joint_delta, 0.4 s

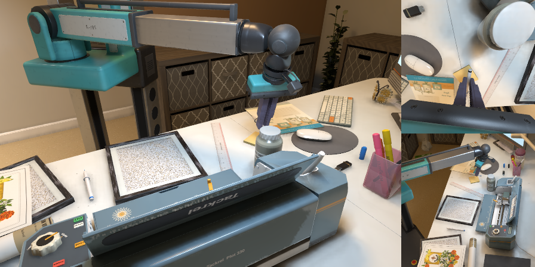R joints -78 89 295 13 -100 51, 147 760 81, -25 -14 -96, 48 -88 1, 9. Torso joints 575. Camera 919 828 473, -83 -29 -49, -31 95 -3

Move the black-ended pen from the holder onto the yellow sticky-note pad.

R500490509526493507491
